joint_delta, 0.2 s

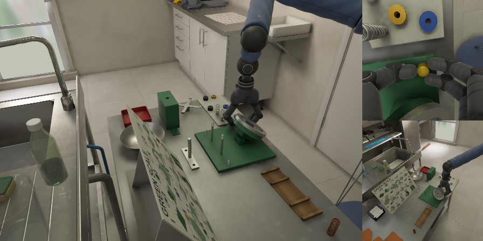R joints 117 56 -125 119 -72 8 -18, 641 -366 21, -2 0 -100, -98 21 2, 14, tips 0 -21 157, 15 17 159, -15 15 159. Torso joints 568. Base. Camera 1149 415 650, -25 -79 -55, -95 32 -3

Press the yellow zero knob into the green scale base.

R500500500500501500500501t500501500i500500500m500501500 B500500500
